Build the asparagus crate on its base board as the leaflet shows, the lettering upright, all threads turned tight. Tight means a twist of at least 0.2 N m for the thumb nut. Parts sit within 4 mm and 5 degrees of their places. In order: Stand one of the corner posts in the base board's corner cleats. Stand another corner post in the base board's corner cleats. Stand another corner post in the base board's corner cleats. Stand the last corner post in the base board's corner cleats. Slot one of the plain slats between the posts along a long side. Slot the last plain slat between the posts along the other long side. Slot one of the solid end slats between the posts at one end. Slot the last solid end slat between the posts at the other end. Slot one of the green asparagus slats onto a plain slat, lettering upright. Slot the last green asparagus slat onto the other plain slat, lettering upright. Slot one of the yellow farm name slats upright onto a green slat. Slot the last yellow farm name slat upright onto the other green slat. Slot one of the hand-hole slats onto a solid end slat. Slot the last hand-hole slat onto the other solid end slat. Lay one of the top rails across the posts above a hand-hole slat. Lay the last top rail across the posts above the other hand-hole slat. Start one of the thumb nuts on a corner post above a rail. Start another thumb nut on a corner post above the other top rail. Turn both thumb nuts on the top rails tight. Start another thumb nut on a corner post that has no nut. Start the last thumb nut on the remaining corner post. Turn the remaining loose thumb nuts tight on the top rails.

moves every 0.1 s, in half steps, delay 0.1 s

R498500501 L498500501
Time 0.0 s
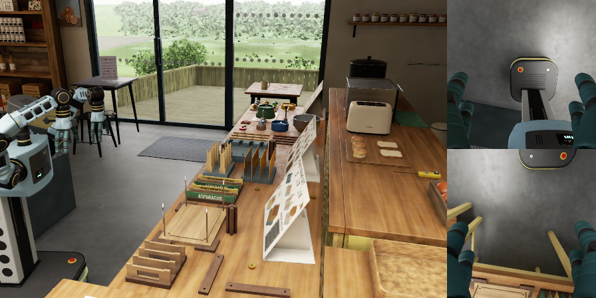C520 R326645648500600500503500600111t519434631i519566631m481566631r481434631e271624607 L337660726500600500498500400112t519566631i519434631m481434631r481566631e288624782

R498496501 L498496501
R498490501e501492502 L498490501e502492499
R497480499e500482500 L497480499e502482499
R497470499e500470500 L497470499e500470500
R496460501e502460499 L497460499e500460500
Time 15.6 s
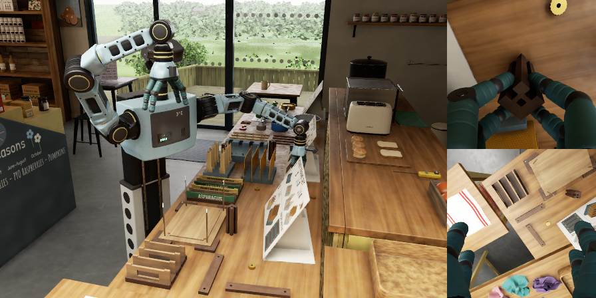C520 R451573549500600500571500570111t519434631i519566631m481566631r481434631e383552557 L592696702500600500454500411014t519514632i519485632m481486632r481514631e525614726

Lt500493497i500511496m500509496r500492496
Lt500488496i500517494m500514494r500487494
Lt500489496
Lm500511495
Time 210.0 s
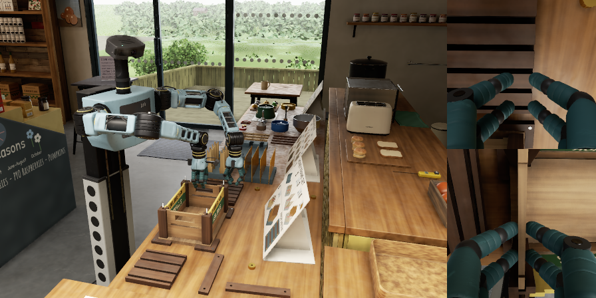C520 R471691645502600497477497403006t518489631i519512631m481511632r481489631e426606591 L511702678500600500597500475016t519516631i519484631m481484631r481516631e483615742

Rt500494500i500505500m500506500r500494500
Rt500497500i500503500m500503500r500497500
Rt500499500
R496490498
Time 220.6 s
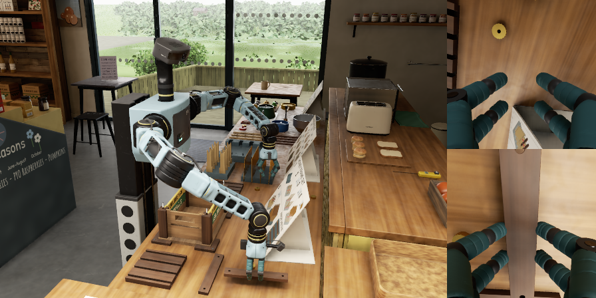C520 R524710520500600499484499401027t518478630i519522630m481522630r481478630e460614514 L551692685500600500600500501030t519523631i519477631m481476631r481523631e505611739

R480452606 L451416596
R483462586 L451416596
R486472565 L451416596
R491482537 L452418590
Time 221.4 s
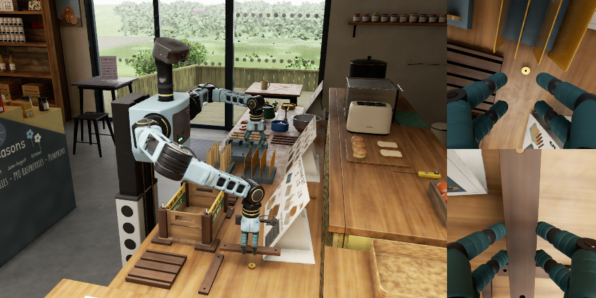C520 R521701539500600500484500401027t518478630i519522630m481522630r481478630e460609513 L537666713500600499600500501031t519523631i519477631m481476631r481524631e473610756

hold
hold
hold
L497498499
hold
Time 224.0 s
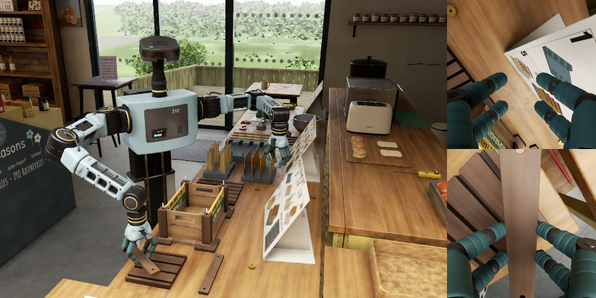C520 R425702527500600500421500439027t518478630i519522630m481522630r481478630e363609550 L557664646500600500573500432031t519523631i519477631m481476631r481524631e537610720

hold
hold
hold
hold
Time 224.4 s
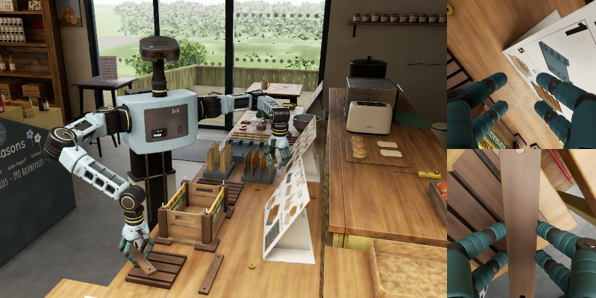C520 R424702527500600500420500440027t518478630i519522630m481522630r481478630e362609551 L557664645500600500573500431031t519523631i519477631m481476631r481524631e538610719

R507492514500494500500 L500494514500492500500
R519482531500488500500 L504494531500482500500
R536468553500478500500 L510508558499464498500
R550456575500470500500 L517528583499448498500
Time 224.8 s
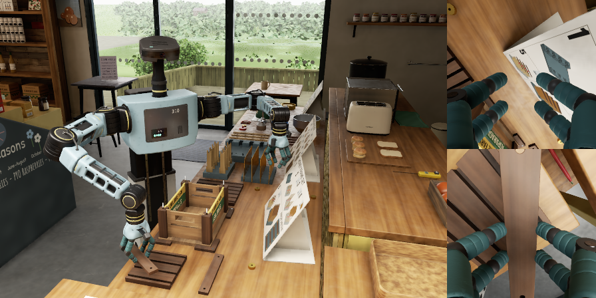C520 R425701529499600500422500438027t518478630i519522630m481522630r481478630e362608551 L557664646500600500575500434031t519523631i519477631m481476631r481524631e537610720

R562448591500464500500 L527548600498432497500
R567444599502460499500 L535562605499424496500e439514556
R571442602502458499500 L543572603499416496500
R572440603502456499500e562470492 L554576594498412497500
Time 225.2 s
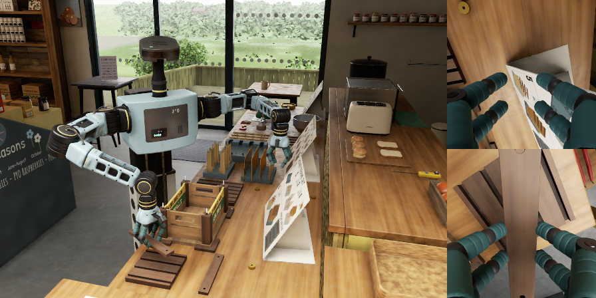C520 R434693542500600499434499425027t518478630i519522630m481522630r481478630e366606550 L562670660501600499593499463031t519523631i519477631m481476631r481524631e528612730

R571440604502456499500 L564580584498408497500
R571440604502456499500 L575582572498406497500
R568444601502458499500 L585584558497404495500
R564448594500462500500 L592584544497404495500e536506471
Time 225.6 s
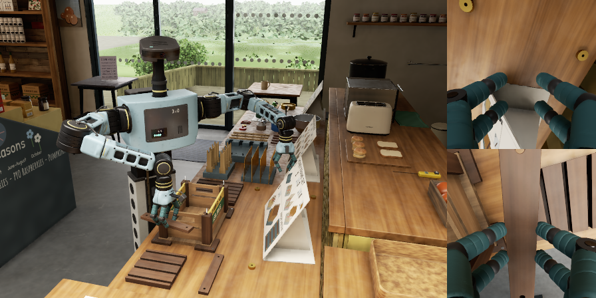C520 R447683559500600500455500411027t518478630i519522630m481522630r481478630e376601549 L572683674502600499599498513031t519523631i519477631m481476631r481524631e523613734

R552458576500470500500 L598582528495406496500e554510451
R535468556502478499500 L603580513495408496500
R520480533502486499500 L608576502494410494500
L609572494496414493500
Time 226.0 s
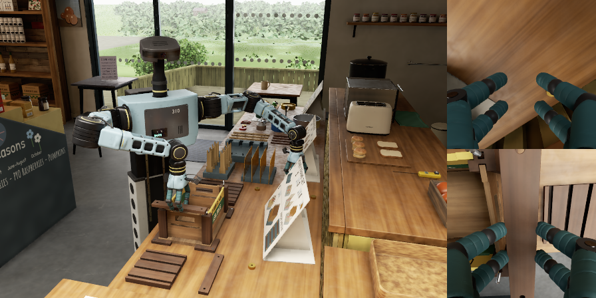C520 R456676572500600499472499404027t518478630i519522630m481522630r481478630e387597549 L588698680503600498579498561031t519523631i519477631m481476631r481524631e531614727

L606564486496420493500
L600556480496428493500e570506371
L583544480496442493500e549522387
L561532480497458495500e530526409
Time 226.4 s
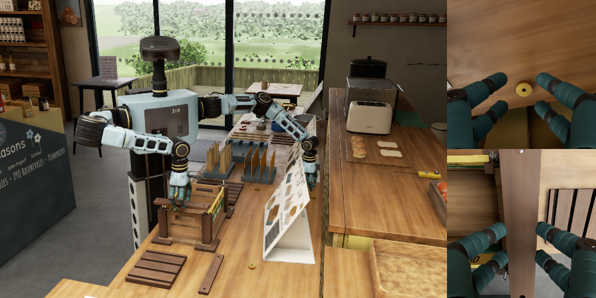C520 R458675574500600500475500403027t518478630i519522630m481522630r481478630e388597549 L605710679505600498543499590031t519524631i519477631m481476631r481524631e544613709

R497498502 L533520485498476497500e517522440
L514510488e508516468
Le501506487
hold
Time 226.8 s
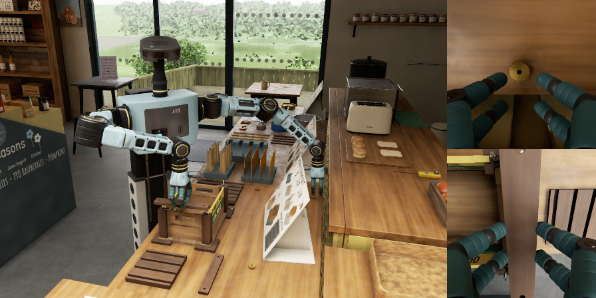C520 R458675574500600500475500403027t518478630i519522630m481522630r481478630e388597549 L613714677507600498525500597031t519524631i519477631m481476631r481524631e548616697

L497498499499500498500
L497498499
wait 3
R496500501 L496496498
hold
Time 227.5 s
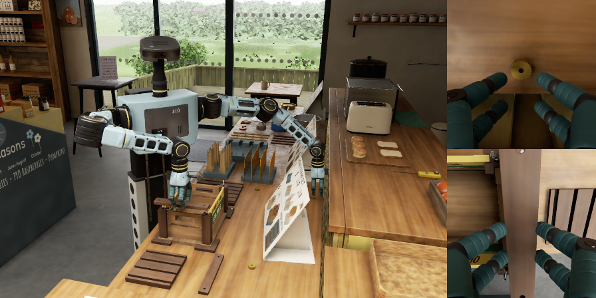C520 R457675574500600500475500403027t518478630i519522630m481522630r481478630e388597549 L613714676508600498525500597031t519524631i519477631m481476631r481524631e548616697

hold
hold
hold
R502500513
R506504527
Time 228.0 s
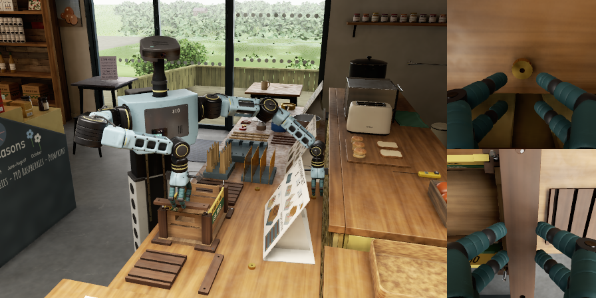C520 R457675574500600500475500403027t518478630i519522630m481522630r481478630e388597549 L613714676508600498525500597031t519524631i519477631m481476631r481524631e548616697

R510508539498502501500
R510510539
R507514529
R502516518
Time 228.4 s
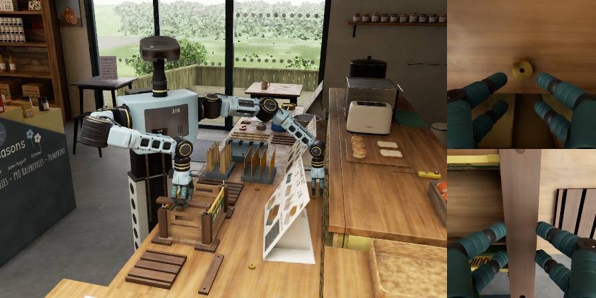C520 R459677579500600499475499403027t518478630i519522630m481522630r481478630e392597550 L613714676508600498525500597031t519524631i519477631m481476631r481524631e548616697

R500518507 L496496501
R497518502
hold
hold
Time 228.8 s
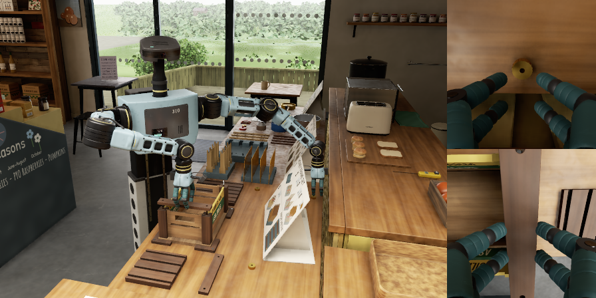C520 R460680581500600499474499403027t518478630i519522630m481522630r481478630e395599550 L613714676508600498525500597031t519524631i519477631m481476631r481524631e548616697

R498502501
hold
Rt500521492r500534482
hold
R497506499
R497518499
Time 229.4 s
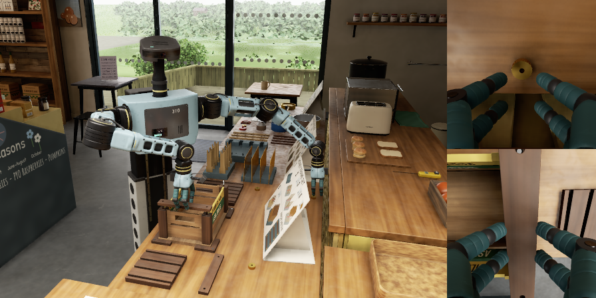C520 R460680581500600499474499403027t518478630i519522630m481522630r481478630e395599550 L613714676508600498525500597031t519524631i519477631m481476631r481524631e548616697

R497526499
R498528501
R497522502
R497514502
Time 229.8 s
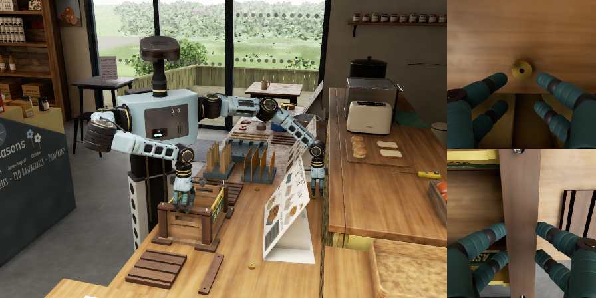C520 R460684580500600499474499403027t518478630i519522630m481522630r481478630e395601550 L613714676508600498525500597031t519524631i519477631m481476631r481524631e548616697

hold
R497512502501500502500
hold
hold
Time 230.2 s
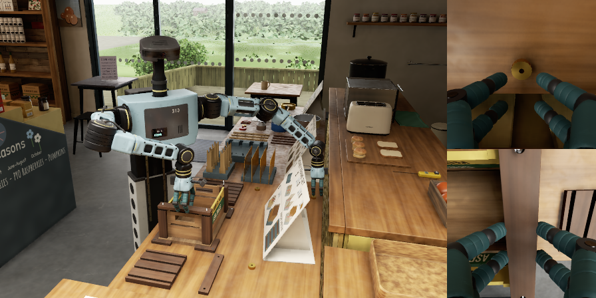C520 R460684581500600499474499403027t518478629i519522630m481522630r481479630e396601550 L613714676508600498525500597031t519524631i519477631m481476631r481524631e548616697

R497508502
R497502502
R497498502
R497496502
R497494502
hold
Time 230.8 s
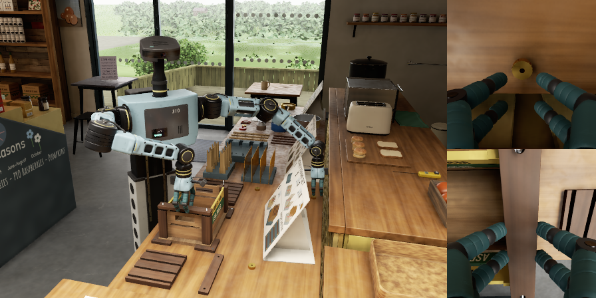C520 R460684581499600499474499403027t518478629i519522630m481522630r481479630e396601550 L613714676508600498525500597031t519524631i519477631m481476631r481524631e548616697

hold
R497498499
hold
hold
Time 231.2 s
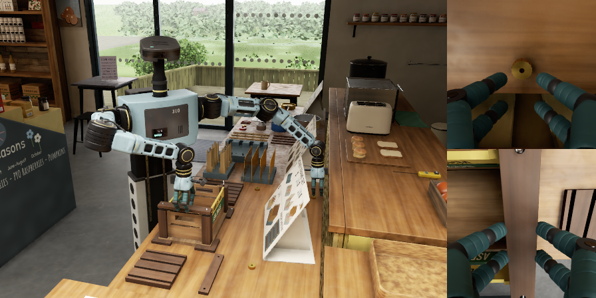C520 R460683581499600500474499403027t518478629i519522630m481522630r481479630e395601550 L613714676508600498525500597031t519524631i519477631m481476631r481524631e548616698

R496500501
R496502501497500499500
R497504502
R497506502
R497508502e506498501
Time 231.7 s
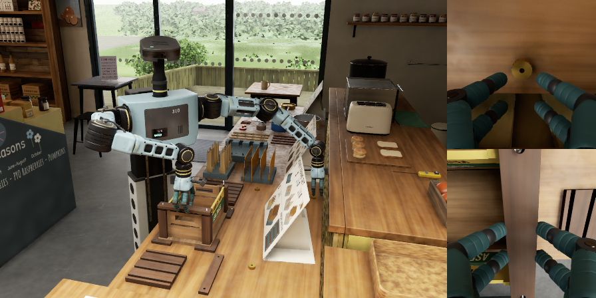C520 R460683581499600499474499403027t518478629i519522630m481522630r481479630e396601550 L613714676508600498525500597031t519524631i519477631m481476631r481524631e548616697

R497510499
R497510499
R497508499
hold
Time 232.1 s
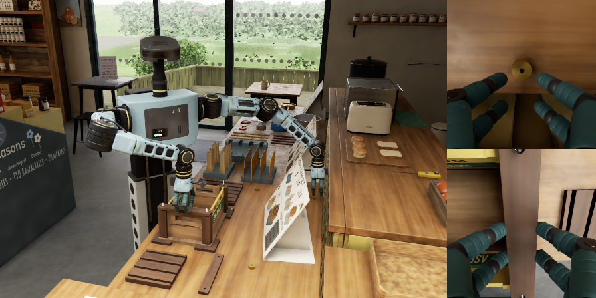C520 R460685581499600498474498403027t518478629i519522630m481522630r481479630e396601550 L613714676508600498525500597031t519524631i519477631m481476631r481524631e548616697

hold
hold
Rt500511497i500481494m500481494r500518494
Rt500501500i500501500m500501500r500501500
Rt500498500i500502500m500502500r500498500
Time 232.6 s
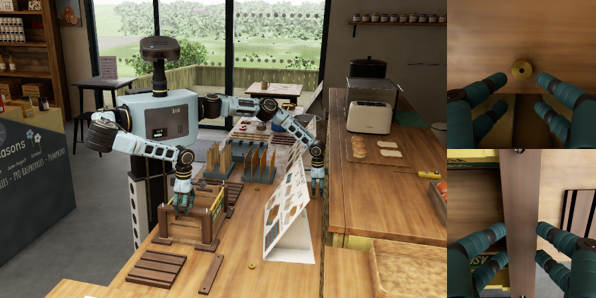C520 R460686581499600498474498403027t518478630i519522630m481522630r481478630e396601550 L613714676508600498525500597031t519524631i519477631m481476631r481524631e548616697

Rt500496500i500504500m500504500r500496500
R497502499t500496500r500496500
hold
Ri500503500m500502500r500497500
